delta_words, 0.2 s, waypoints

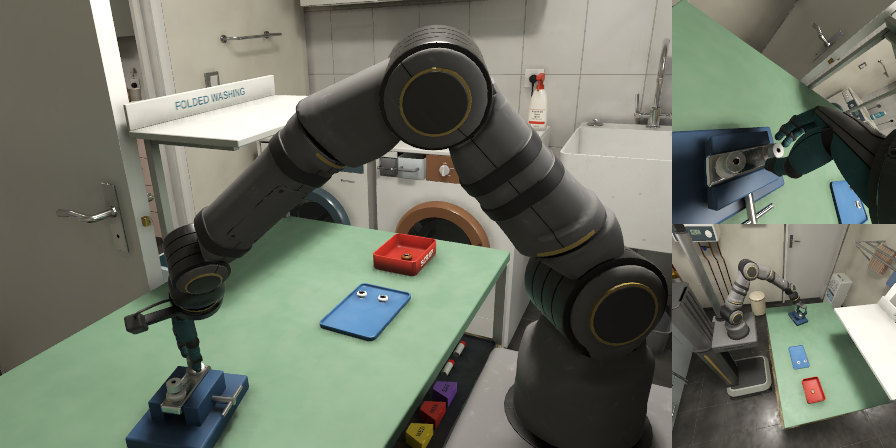R -223 428 624, 1 100 0, -44 0 90, 27, tips 12 19 105, 20 59 105, 5 59 105. Base. Camera 512, -2 36 93, 100 6 0

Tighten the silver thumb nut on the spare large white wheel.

R right 1 near 1 tipnear 1 ccw 31t500500500i500500500m500501499 B500500500
